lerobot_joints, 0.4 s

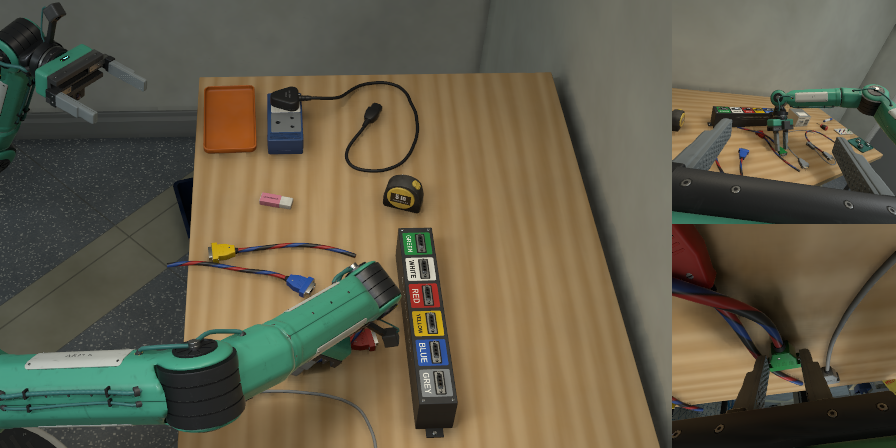R joints -65 134 40 73 -37 92 -138, 582 -396 22, -47 32 -82, -55 -84 -1, 33. L joints 54 19 -20 123 -106 66 11, 528 13 325, 33 -94 -7, -93 -34 16, 110. Torso joints 515. Camera 27 -1163 1429, 42 51 -75, 79 -62 2
{"right_j1.pos": -65.4, "right_j2.pos": 134.5, "right_j3.pos": 40.2, "right_j4.pos": 72.6, "right_j5.pos": -37.4, "right_j6.pos": 91.6, "right_j7.pos": -138.0, "right_grip.pos": 30, "left_j1.pos": 53.8, "left_j2.pos": 18.7, "left_j3.pos": -20.0, "left_j4.pos": 122.6, "left_j5.pos": -105.5, "left_j6.pos": 66.4, "left_j7.pos": 10.7, "left_grip.pos": 100, "t1.pos": 515.3}

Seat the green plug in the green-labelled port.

{"right_j1.pos": -66.0, "right_j2.pos": 134.9, "right_j3.pos": 40.0, "right_j4.pos": 72.3, "right_j5.pos": -37.5, "right_j6.pos": 91.5, "right_j7.pos": -138.0, "right_grip.pos": 0, "left_j1.pos": 53.9, "left_j2.pos": 18.6, "left_j3.pos": -20.1, "left_j4.pos": 122.3, "left_j5.pos": -105.5, "left_j6.pos": 66.4, "left_j7.pos": 10.6, "left_grip.pos": 100, "t1.pos": 514.7}
